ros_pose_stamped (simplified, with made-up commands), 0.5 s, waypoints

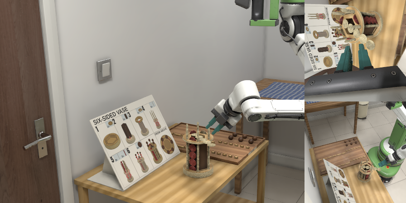R 551 377 228, 64 -24 -73, -76 -4 -65, 20. Base. Camera 29 1780 774, 47 -84 -28, -88 -48 -3
pose: {position: {x: 0.5507, y: 0.3769, z: 0.2276}, orientation: {x: -0.642, y: 0.672, z: -0.331, w: 0.162}}
gripper: {position: 0.0199}
base: {forward: 0.0000, left: 0.0000, turn_left: 0.000}

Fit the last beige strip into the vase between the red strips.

pose: {position: {x: 0.5206, y: 0.4030, z: 0.1923}, orientation: {x: -0.384, y: 0.768, z: -0.460, w: 0.227}}
gripper: {position: 0.0176}
base: {forward: 0.0000, left: 0.0002, turn_left: 0.000}
